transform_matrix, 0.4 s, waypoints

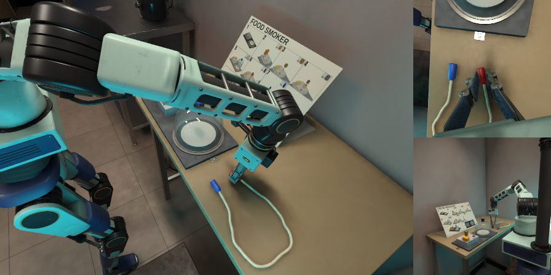R 488 -345 24, -7 19 -98, 93 38 1, 17. Base. Camera 204 -604 586, 37 56 -74, 86 -51 4
matrix: -0.373 0.925 -0.071 0.488 0.906 0.379 0.189 -0.345 0.202 0.006 -0.979 0.024; gripper: 0.017
base: 0.000 0.000 0.000

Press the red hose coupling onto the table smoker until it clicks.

matrix: -0.373 0.925 -0.070 0.497 0.906 0.379 0.189 -0.350 0.202 0.007 -0.979 0.064; gripper: 0.000
